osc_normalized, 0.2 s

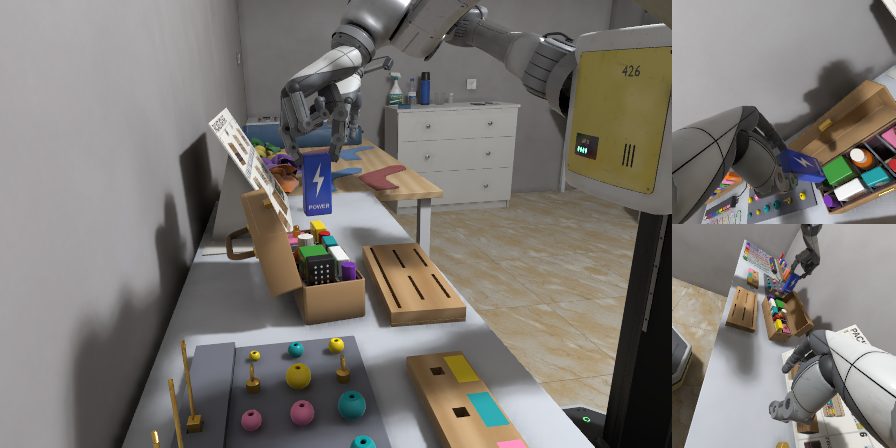R 504 -392 202, -1 0 -100, 50 87 0, 30, tips 13 19 134, 16 83 136, 7 47 80, -11 44 71. L 632 53 240, -1 24 -97, -98 -19 -3, 21, tips 14 -24 134, 16 -75 136, 7 -48 68, -11 -46 60. Base. Camera 698 730 354, -13 -94 -31, -99 15 -3

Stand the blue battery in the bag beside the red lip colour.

[0.000, 0.000, 0.000, 0.000, 0.000, 0.000, 0.42, 0.000, 0.000, 0.000, 0.000, 0.000, 0.000, 0.000, 0.000, 0.000, 0.000, 0.000, 0.000, 0.057, -0.296, -0.087, 0.004, 0.015, -0.014, 0.87, 0.000, 0.000, 0.000, 0.000, 0.000, 0.000, 0.000, 0.000, 0.000, 0.000, 0.000, 0.000, 0.000, 0.000, 0.000]
